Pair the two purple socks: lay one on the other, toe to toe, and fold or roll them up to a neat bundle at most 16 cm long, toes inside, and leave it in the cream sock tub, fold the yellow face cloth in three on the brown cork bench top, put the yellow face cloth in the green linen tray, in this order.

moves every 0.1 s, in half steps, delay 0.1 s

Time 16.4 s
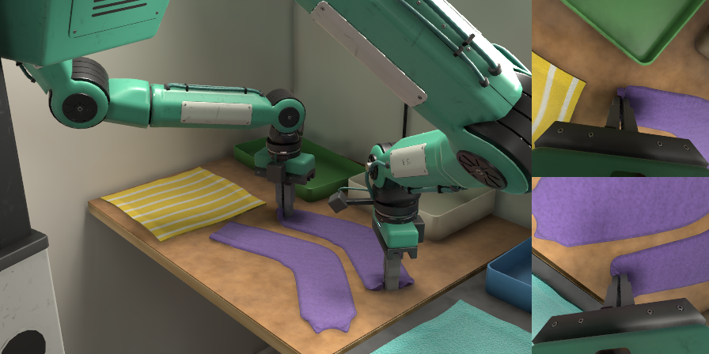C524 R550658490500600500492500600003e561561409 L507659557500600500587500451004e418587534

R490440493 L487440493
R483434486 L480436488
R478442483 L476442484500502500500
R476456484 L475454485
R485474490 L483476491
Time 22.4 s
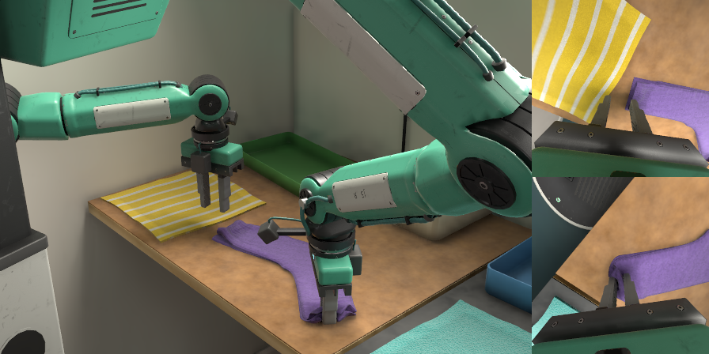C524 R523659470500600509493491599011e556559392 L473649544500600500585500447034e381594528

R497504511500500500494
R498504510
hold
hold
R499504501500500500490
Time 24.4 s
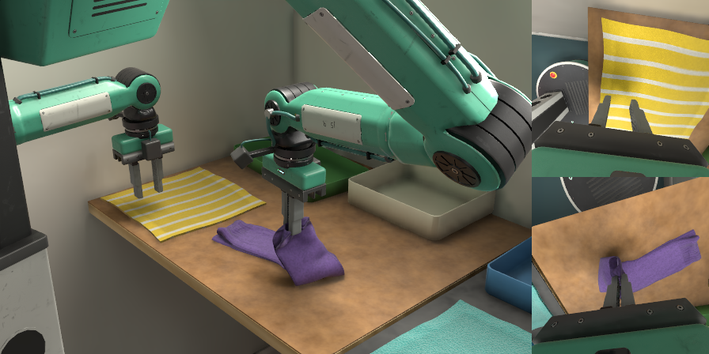C524 R508640507499600503436497577004e556569431 L432649565500600500573500568034e360594504

R473530565499462499500 L440508530500466500500e488498487
R476532556499468499500 L467504515501482501500
R479532548499478499500 L489500503501494501500
R482532539499482499500
R485528534500482500540
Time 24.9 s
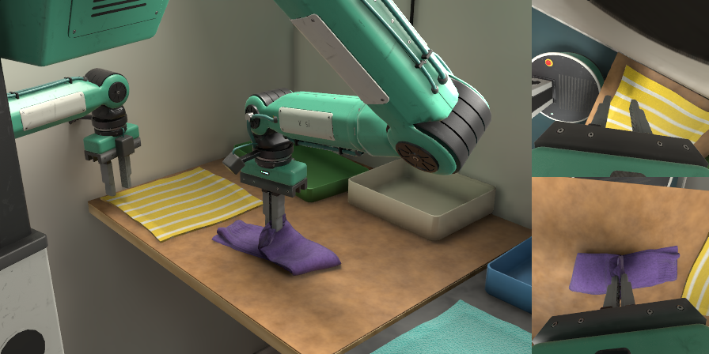C524 R501649523500600500417500556004e549573449 L421651571500600500556500583034e358593502

R490516518500488500540
R497504506500496500540
R501500499500500500526
hold
R500498497
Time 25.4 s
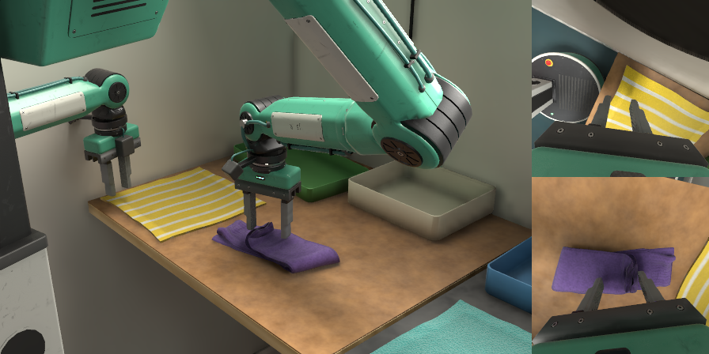C524 R500652527500600500413500550062e548573452 L421651570500600500556500583034e358593502

R497498500
R480498508
R463496519
R451492527
R451488527501500499488e467512532
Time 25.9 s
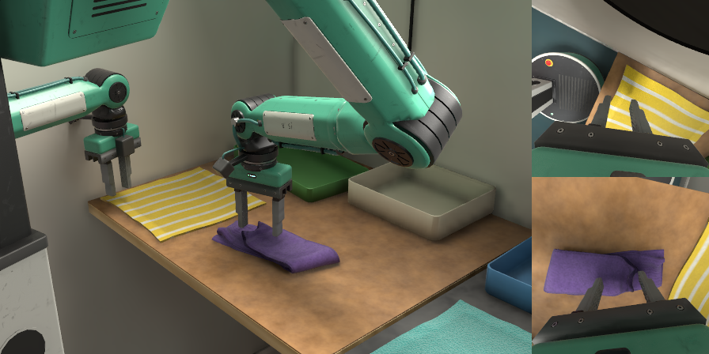C524 R493652531500600500413500550062e544574457 L421651570500600500556500583034e358593502

R463476519e477508522
R480466508
R509472489500504500500
R535486470501506501500
R562492449500508500500
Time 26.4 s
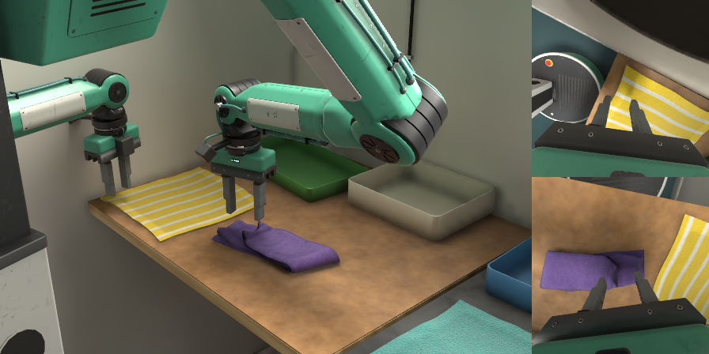C524 R492646531500600500415500552050e544574456 L421651571500600500556500583034e358593502

R579490435500510500500
R585494429500510500500e552474416
R583504431499508501500e544474419
R567512446e534478437
R549514464500502500500
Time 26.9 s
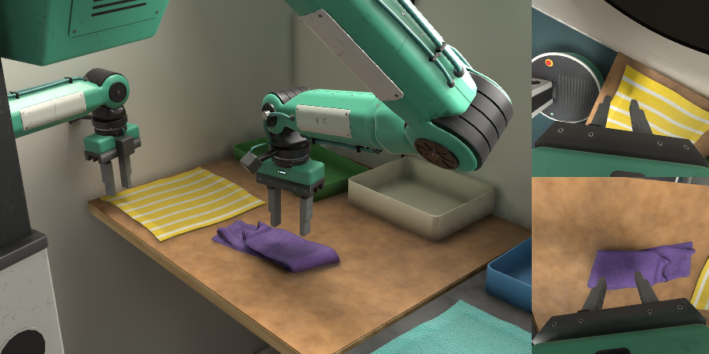C524 R513646514500600500419500558050e557567436 L421651570500600500556500583034e358593502

R524508482
R507502493
hold
R499498499
hold
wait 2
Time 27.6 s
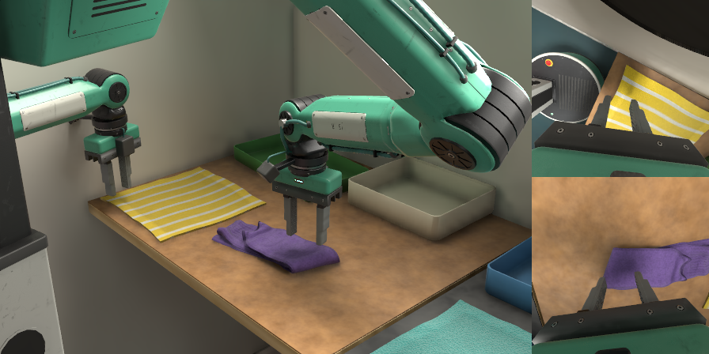C524 R516647512500600500419500558050e559566434 L421651570500600500556500583034e358593502

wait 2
R504504496
R513516490
R517526486
R517530486
R512534489
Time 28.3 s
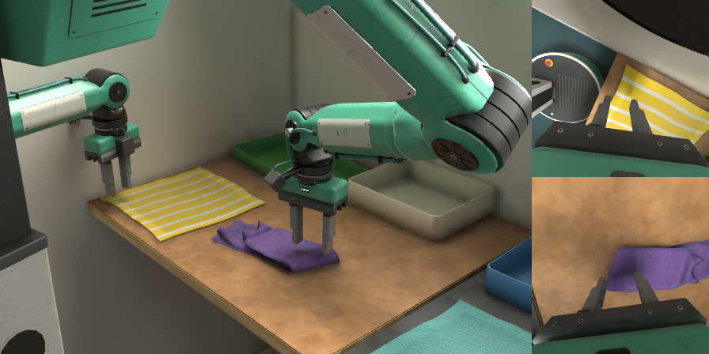C524 R520652510500600500419500558050e559566432 L421651570500600500556500583034e358593502

R504536493
R499530499
R499516501
R499508499
R500506497 L500498500
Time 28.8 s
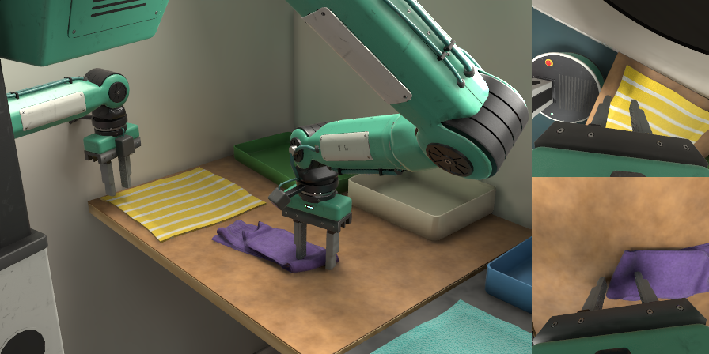C524 R520658509500600500419500558050e557568432 L421651570500600500556500583034e358593502

R499504499499500499491
R494504503
R491504503499500499485
R491502503
R491504503499500499490
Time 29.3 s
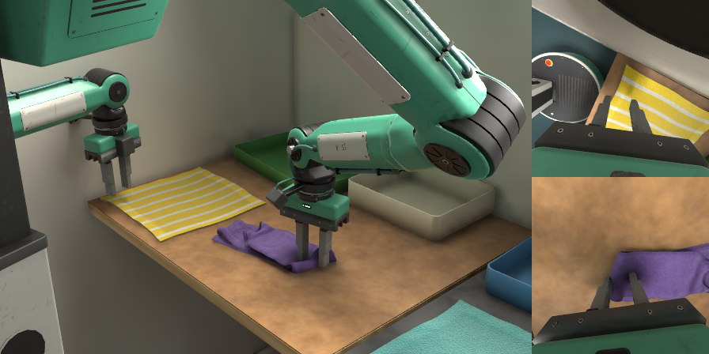C524 R519658510500600500419500558031e557568433 L421651571500600500556500583034e358593502

R489504505
R490502504499500499490
R489504505
R490504504500500500494
R489502503500500500494
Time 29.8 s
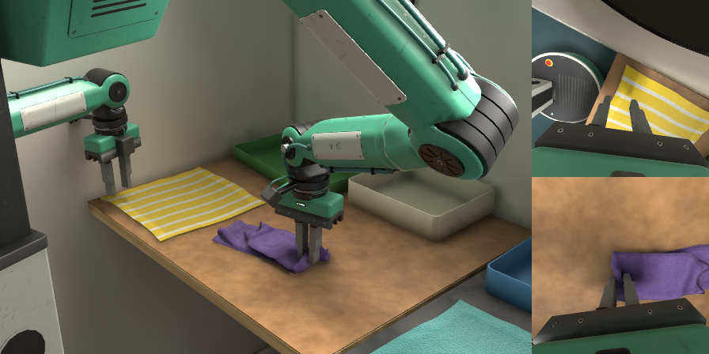C524 R517658512500600500419500558007e556569435 L421651570500600500556500583034e358593502

R491504503
hold
hold
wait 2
R490478504
R479450512
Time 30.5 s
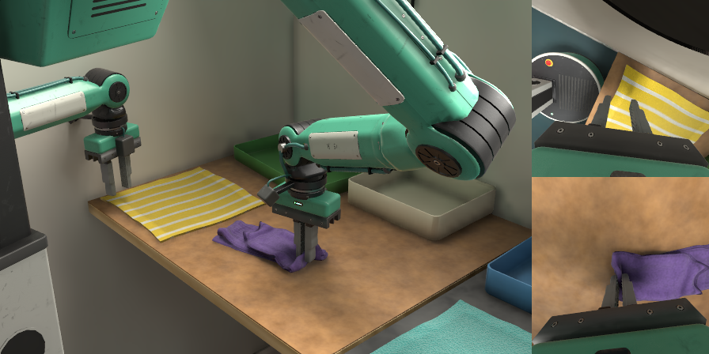C524 R516658512500600500419500558007e556569436 L421651570500600500556500583034e358593502

R466434525500502500500
R454432533
R443440541500502500500
R437458547
R433482551500502500500e458524560
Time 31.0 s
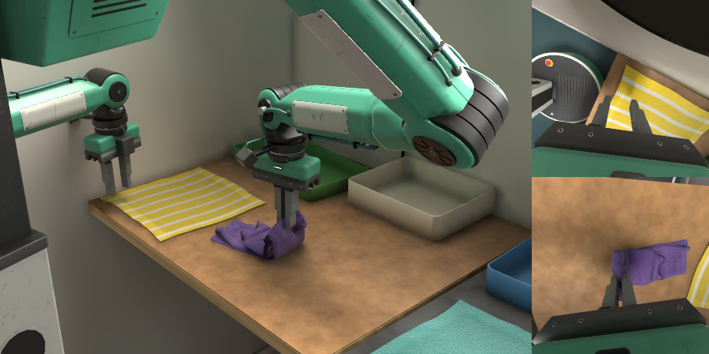C524 R504642521500600500419500559007e553570447 L421651571500600500556500583034e358593502

R431502552e447528560
R433518548500504500500
R440528541
R450534534
R463534528501500499540
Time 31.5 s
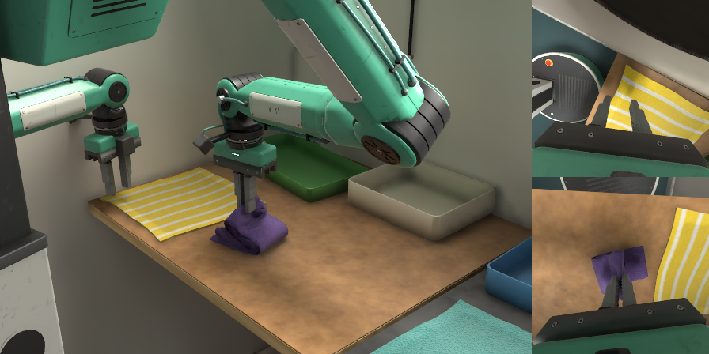C524 R487645534500600499421501561007e539576461 L421651571500600500556500583034e358593502

R479520515503500500540
R494506503501500501540
R500498497500500500540
R500498497500500500540
R499498499500500500540
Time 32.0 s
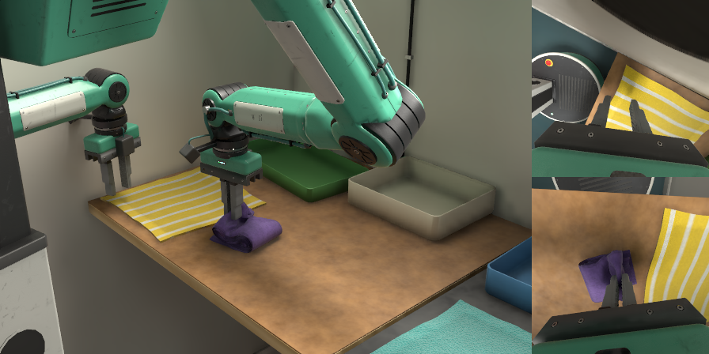C524 R483649537500600500421501561020e536577463 L421651571500600500556500583034e358593502

R501498499500502500533
hold
R497498500
R486498508
R473498518
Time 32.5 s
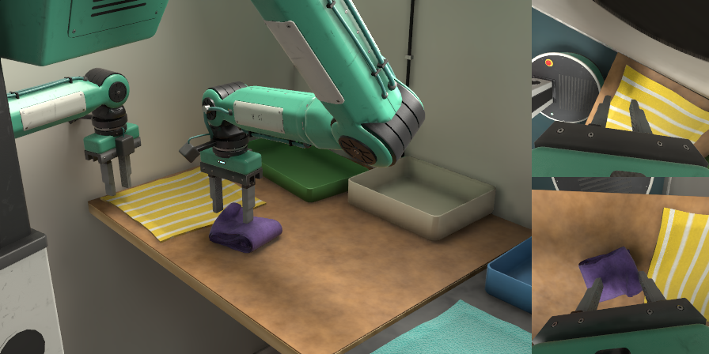C524 R483649538500600500421500561064e535577465 L421651571500600500556500583034e358593502

R464494526e470506526
R464488526500502500500e468504528
R479470515500514500500e484502512
R499456501501532499540e497504494
R513462488501554499540
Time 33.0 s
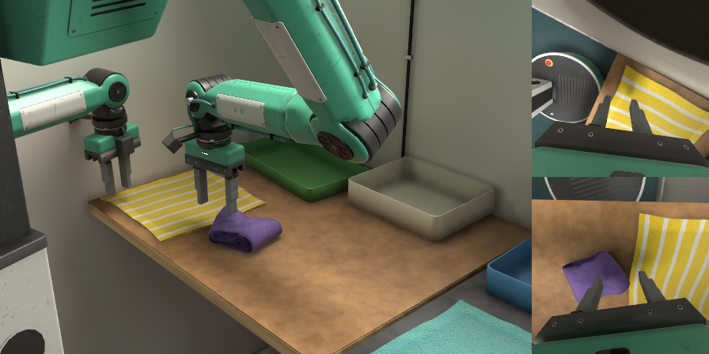C524 R475645543500600499426501567064e530578469 L421651571500600500556500583034e358593502

R520478481500568500540
R524490479500574500523
R524498479500576500500e506508469
R526502478500578500500e508506468
R526502478500576500500e513502473
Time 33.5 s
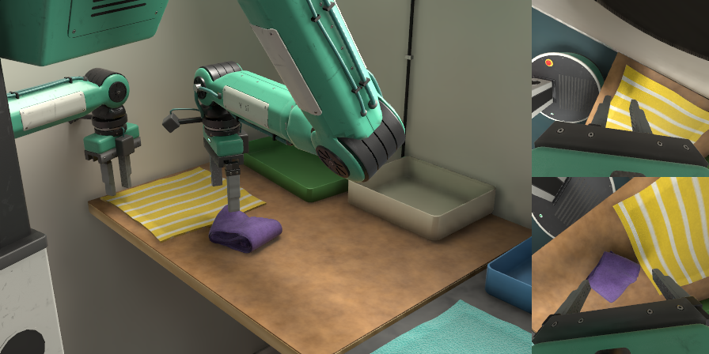C524 R481641539500600500483500598110e530582459 L421651571500600500556500583034e358593502

R526504478500576500500e509506472
R526504478501576499500e510504470
R523502478500572500500e509502472
R524502479500566500500
R514502486500542500500
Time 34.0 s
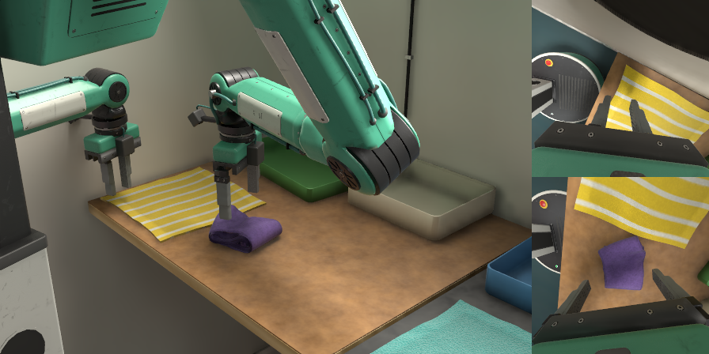C524 R488642533500600500551500586110e532583451 L421651571500600500556500583034e358593502

hold
R500498500
hold
R497500500
R493512504
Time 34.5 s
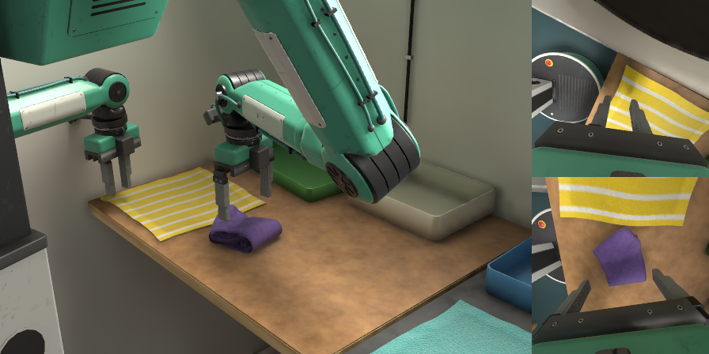C524 R489642533500600500561500579110e532584450 L421651571500600500556500583034e358593502

R487526510
R483544514
R483554514e494496531
R490554507e500494525
R500546503
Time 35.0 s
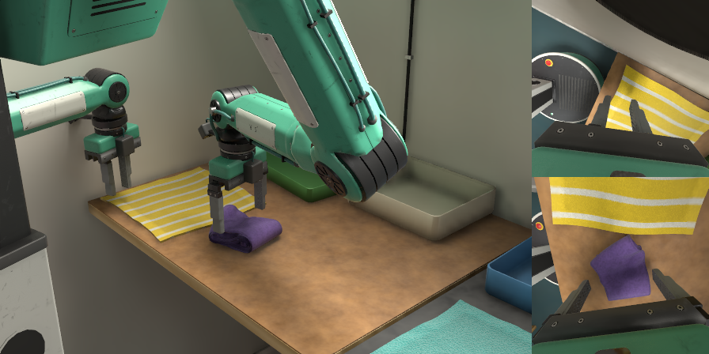C524 R486653536500600500561500579110e529584455 L421651571500600500556500583034e358593502

R500534497
R500522497500500500484
R499510499
R497502500501500499466
hold
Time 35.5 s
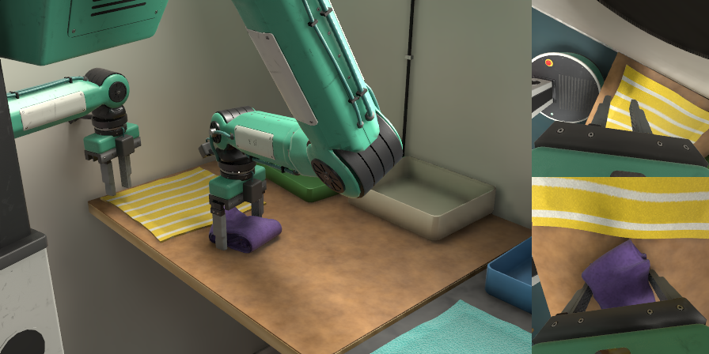C524 R486660536500600500561500579084e528584456 L421651571500600500556500583034e358593502

R497498500500500500490
R497498500499500501490
R499498499500500500490
R503498497500500500490
R503498497500500500490
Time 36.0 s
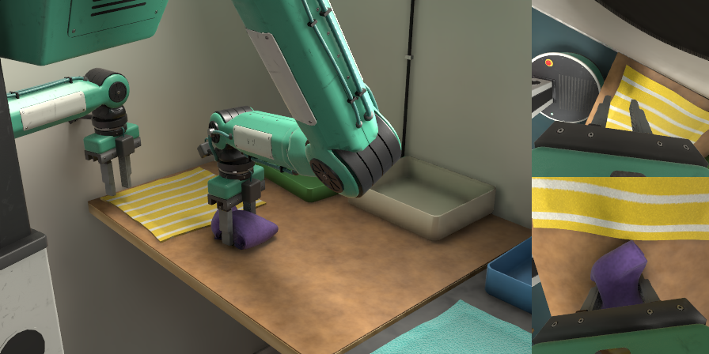C524 R486660536500600500561500579050e527584456 L421651571500600500556500583034e358593502

R501498499500500500490
R499500499501500501490
R499500499501500501490
R499498499500500500490
R499498499500500500490
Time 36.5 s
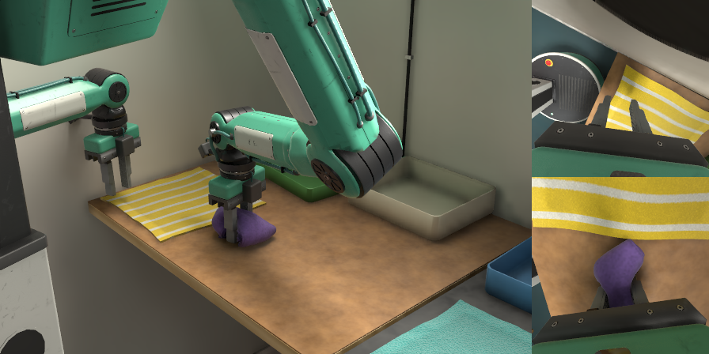C524 R486660536500600500561500579025e528584456 L421651571500600500556500583034e358593502

R499500499500500500490
R500500497
hold
hold
R513478502
R528452506501502499507
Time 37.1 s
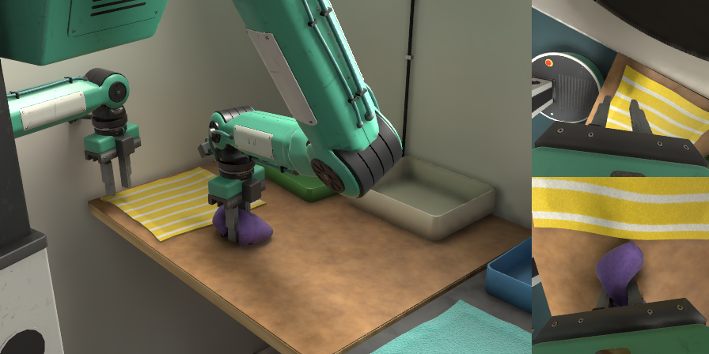C524 R486659536500600500561500579020e528584456 L421651571500600500556500583034e358593502

R541430511
R548422512500504500500
R563426517501504499500
R577436523501504499500e541474502
R594458526501506499500e540474504
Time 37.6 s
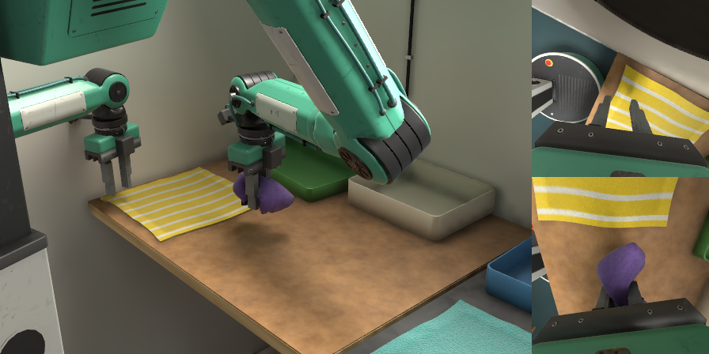C524 R500641540501600501563498577020e540577456 L421651571500600500556500583034e358593502

R613476530501506499500e539470506
R624490533501508499500e535470508
R622498535503508497500
R620500535504508496500
R620500535503508497500
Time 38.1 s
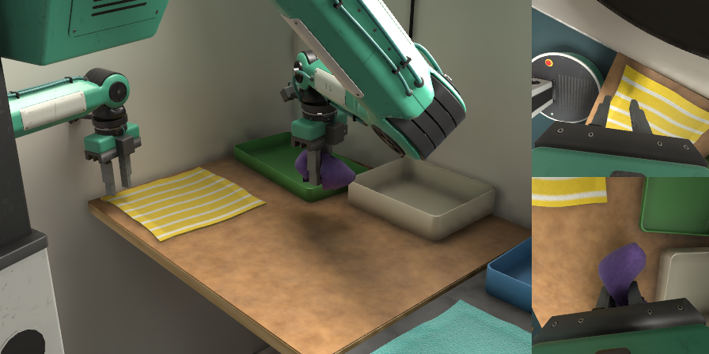C524 R531637549502600502568497573020e549569458 L421651571500600500556500583034e358593502

R622500535503508497500
R622500535503508497500
R618500533501506496500
R611500532503506497500
R584498524503506497500
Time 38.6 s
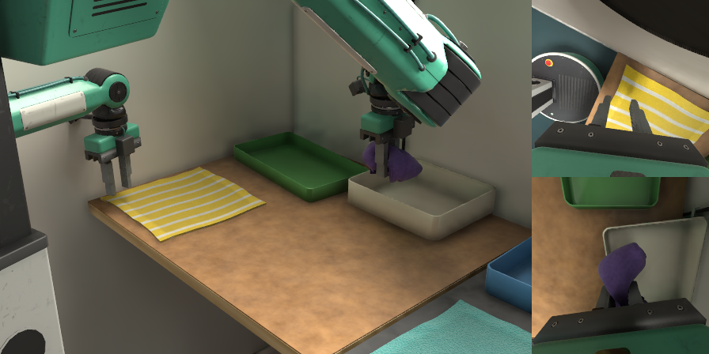C524 R564637559504600503573495568020e553561468 L421651571500600500556500583034e358593502

R555498514
R525498506
hold
hold
hold
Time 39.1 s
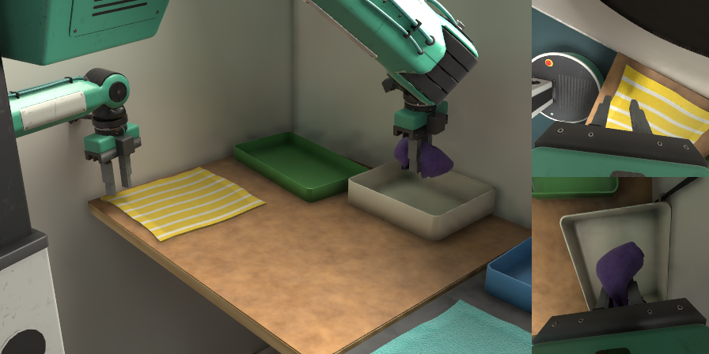C524 R575637562505600504574493567020e553558472 L421651571500600500556500583034e358593502

hold
hold
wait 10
R499522499500502500500e483510511
R497548497
R496562496
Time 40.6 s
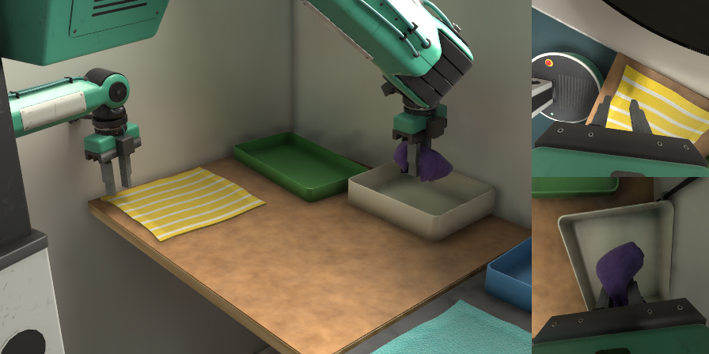C524 R575643562505600504575494566020e550560473 L421651570500600500556500583034e358593502

R499560499
R500556497
R499548499501500499540
R497530500
R497508500501500499540
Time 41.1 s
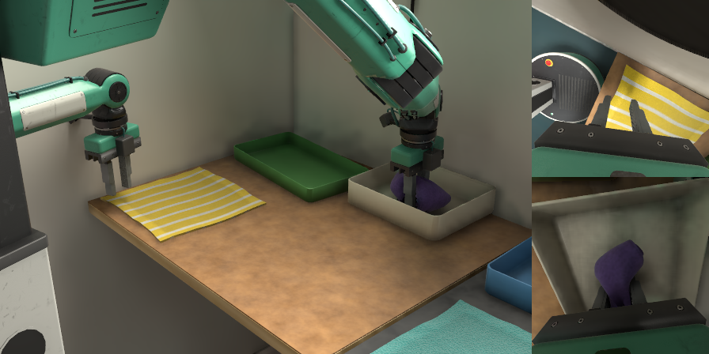C524 R574657562505600504574493566049e543562480 L421651571500600500556500583034e358593502

R500496497501500499540
R500496494500500500536
hold
hold
hold
hold
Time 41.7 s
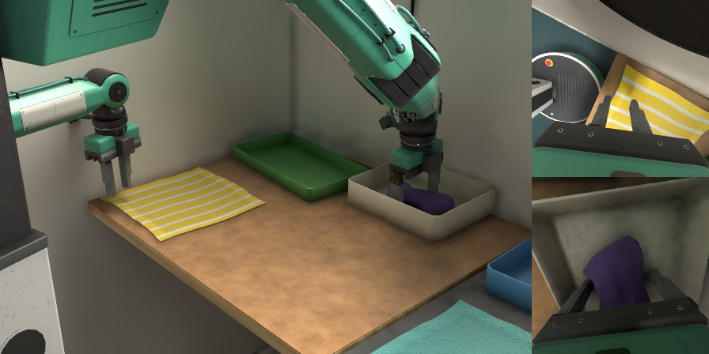C524 R574657562505600504574493566104e543562480 L421651571500600500556500583034e358593502

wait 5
R500470497
R499440499
R493418496
R479414490e533494460
R441436479499496501500e521510452
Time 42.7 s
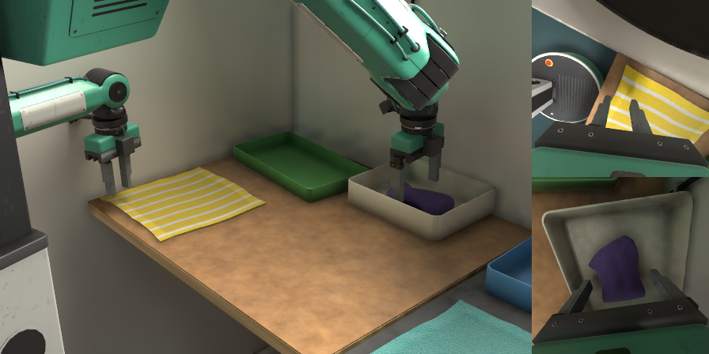C524 R574644562506600505574493566104e552561471 L421651571500600500556500583034e358593502

R400470468499492501500e505524453
R378490462497492503500e494530456
R375496462497492503460e486530466
R373502461497492503460e481530471
R375504459497492503460e478528477
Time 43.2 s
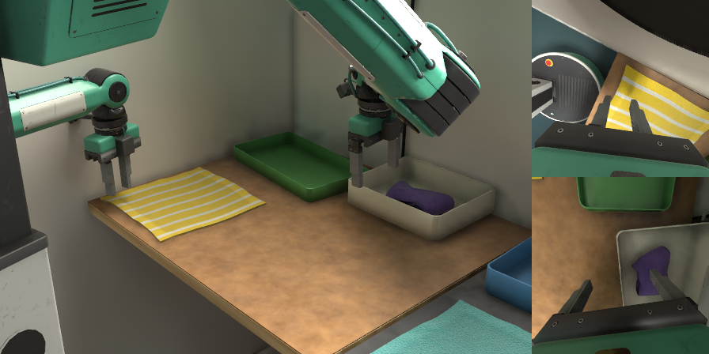C524 R546637553504600504570494571082e550568459 L421651570500600500556500583034e358593502

R373506461497492503462e472530483
R375508462499492501500e468532487
R378510462499492501500e465530489
R373512461497492503500e461530494
R376512461497492503500e456530498
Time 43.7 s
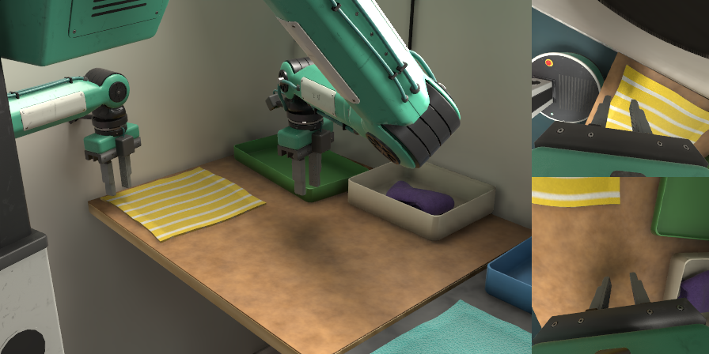C524 R512640543503600502564497577034e542576455 L421651571500600500556500583034e358593502

R378512462499492501500e452530499
R379512461499494501500e449530502
R378514462499494501500e450526506
R376514467500492503500e460514525
R376514472499492501500e457508536
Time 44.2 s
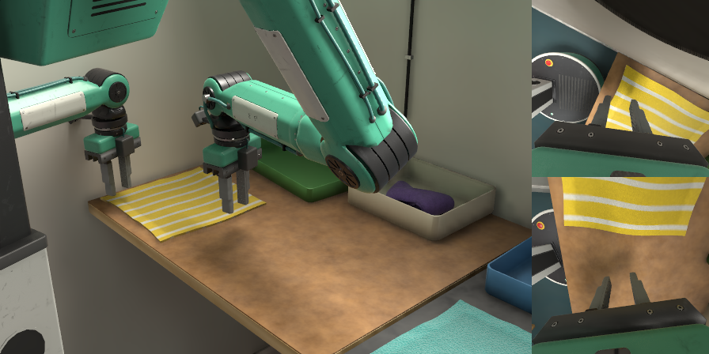C524 R478644533501600501559499581034e529583457 L421651571500600500556500583034e358593502

R381518495499494501500e451502558
R388522519e445494575
R412520532e449488574
R441514531e457490553
R471506519
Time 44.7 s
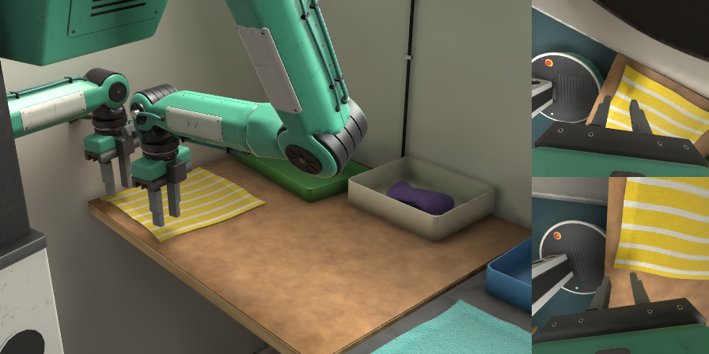C524 R449650536501600500556500583034e515582474 L421651571500600500556500583034e358593502

hold
hold
hold
hold
hold
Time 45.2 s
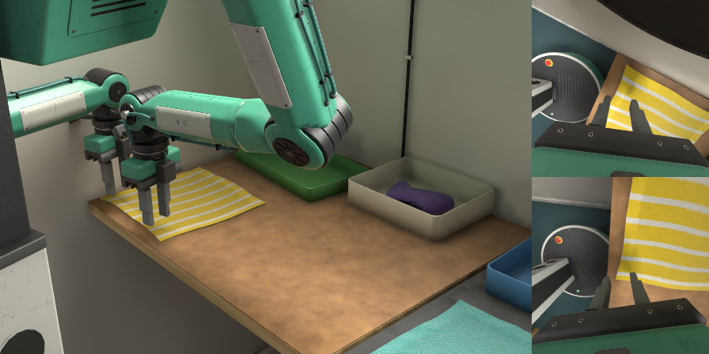C524 R447650537500600500556500583034e514582474 L421651571500600500556500583034e358593502

R501500499
hold
hold
hold
R501504499 L500504497
R503514497 L501514499
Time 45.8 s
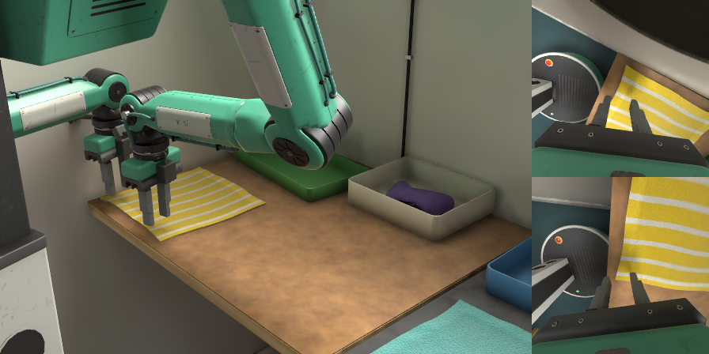C524 R447651537500600500556500583034e514582474 L421651571500600500556500583034e358593502

R503522497 L501522499
R504528499 L501526499
R503532500 L500530497
R501534499 L501532499
R499528499 L500526497
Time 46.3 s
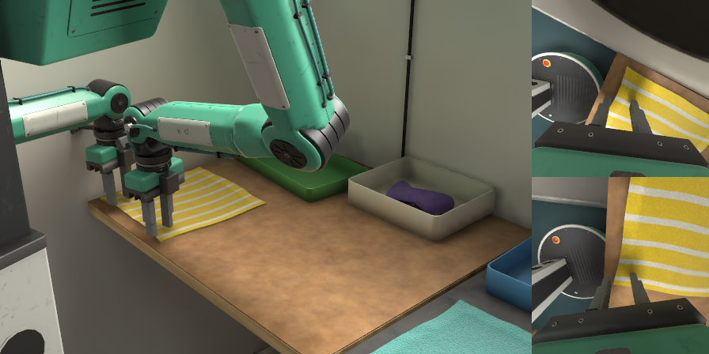C524 R448658538500600500556500583034e512583474 L421658571500600500556500583034e360594502

R500516497 L500514497
R500512497 L500512497
R500508497 L500508497
R503506500497500503490 L501506499497500500490
R506504503 L504504501
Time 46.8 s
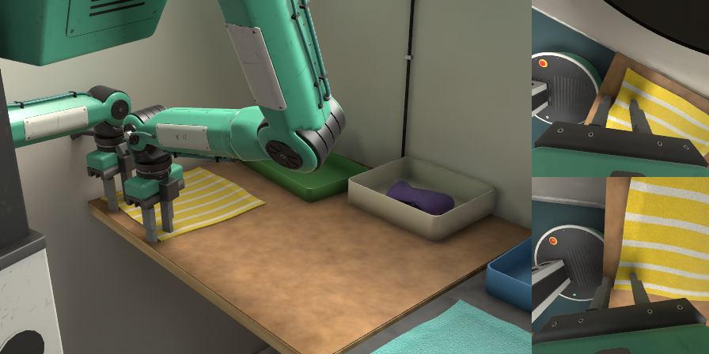C524 R448659538501600501556499583033e512583474 L422660571501600501556499583033e360594502

R507504507499500501490 L506504506497500503490
R508504506500500500490 L507504507499500501490
R510502507500500500490 L505502509500500500491
R510502507499500499493 L504502507500500500493
R507504504499500499493 L504502504
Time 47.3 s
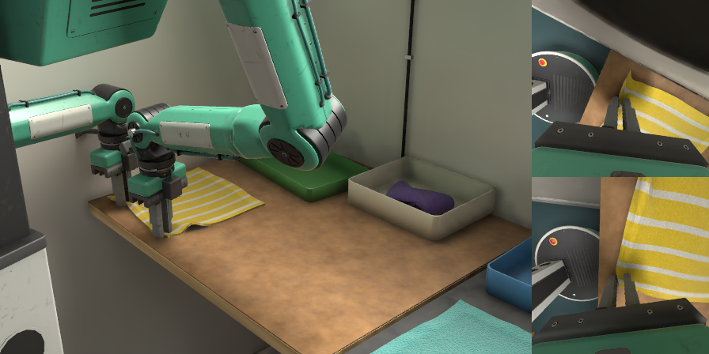C524 R450659540500600501556499583005e512582475 L423659573501600500556499583005e362594504

R506504500
hold
hold
R510480502 L506480506
R518458507 L515458513
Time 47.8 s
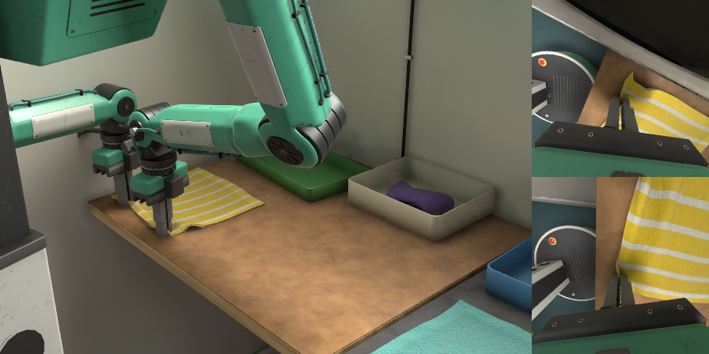C524 R450658541500600500556499583004e513582476 L424658574500600500556500583004e363594504

R529454519 L532454525
R538466525 L545464535
R545492529 L553490541
R546518531 L554514542
R545522532 L550518541
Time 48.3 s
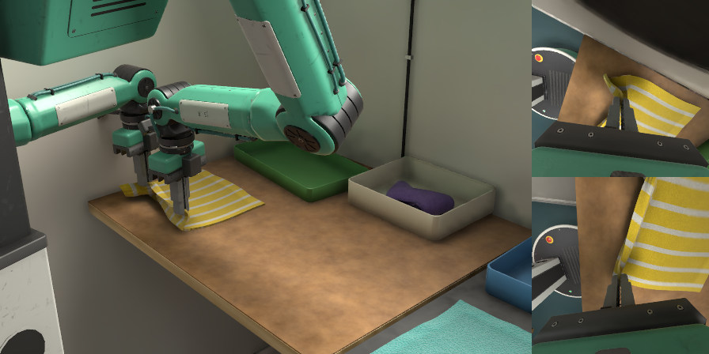C524 R460653549500600500556500583004e518578479 L436653583500600500556500583004e374596514

R538512525500500500540 L545508535500500500540
R524504513500500500540 L528502520500500500540
R508500503500500500540 L508498506501500499540
R500498497500500500520 L500498497501500499524
Le496498507
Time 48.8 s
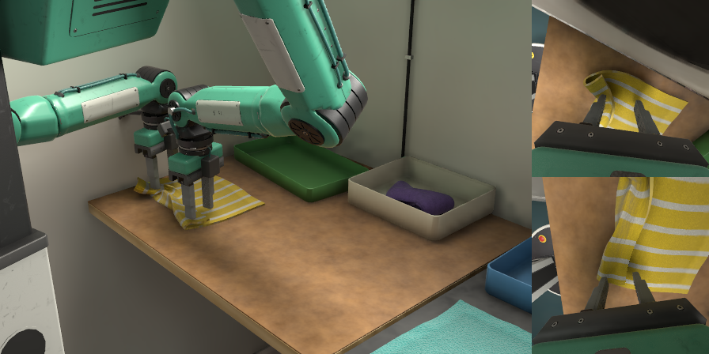C524 R466654553500600500556500583056e519576481 L442655588500600500556500583056e380596519

L500498497
R501500501 L500498500
R510494507 L510494504
R520488515 L521488513
R534486523 L535484525
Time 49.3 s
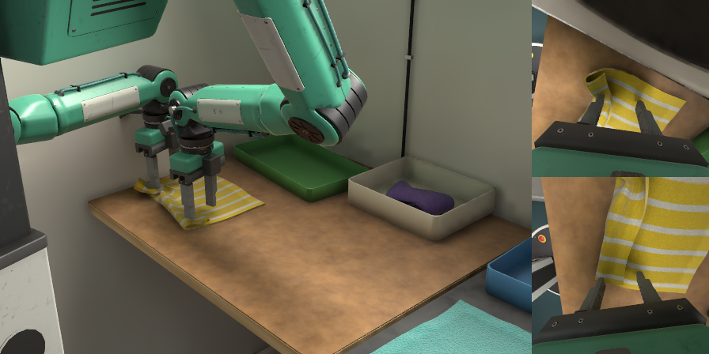C524 R468653554500600500556500583056e520575481 L444654590501600500556500583056e381595521

R545488532500500500478e511488512 L545486532501500501478
R549490533e510488513 L545490532
R549494533e508486514 L540492530500500500500
R561496541 L549492539
R574494551 L560494548
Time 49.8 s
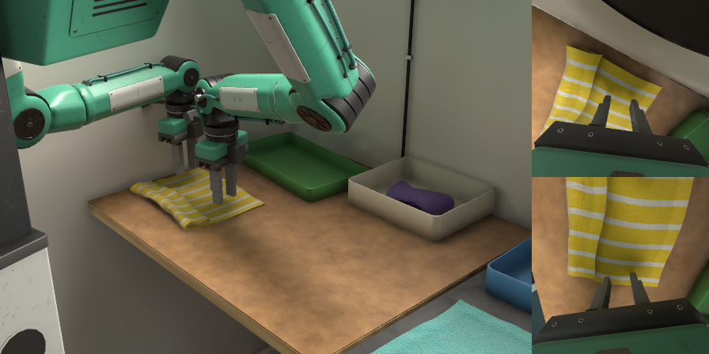C524 R481652565500600500556500583034e523571486 L456652600500600500556500583034e393593531

R568494548500498500500 L554494542
R550496535 L540494530
R524496513 L520496515
L504496501
hold
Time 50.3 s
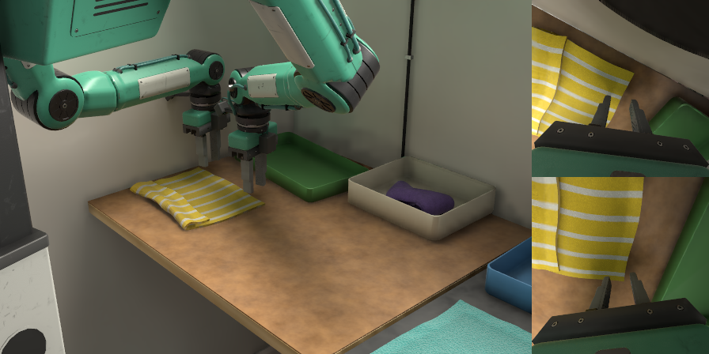C524 R493651572500600499555500583034e524567490 L465651607500600500556500583034e403589538

R499498499 L499498499500498500500
L500498500
hold
hold
hold
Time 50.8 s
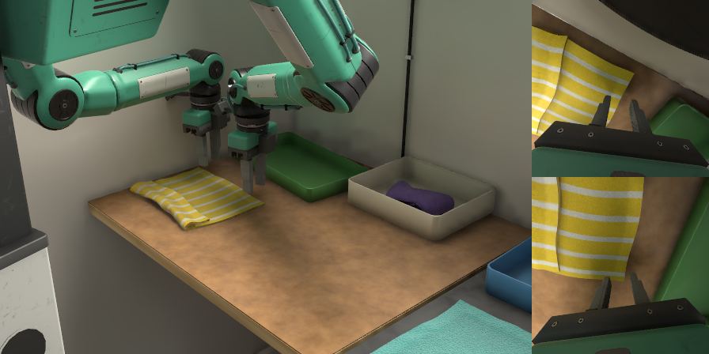C524 R493651573500600500555500583034e524567490 L465651607500600500555500583034e403589538

hold
R499498496 L500496497
hold
R500498497 L500498497
hold
L500498497
R492498491 L492498491
R475498480 L476498478
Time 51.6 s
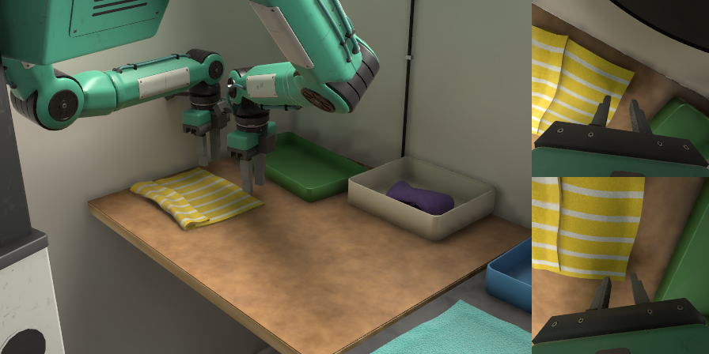C524 R492651572500600500555500583034e524567490 L465651607500600500555500583034e402590537

R451500464 L454500461
R426500449 L432502444e432522452
R412502438 L419504433
R411502439e476530473 L418504432
R422504445 L428504439
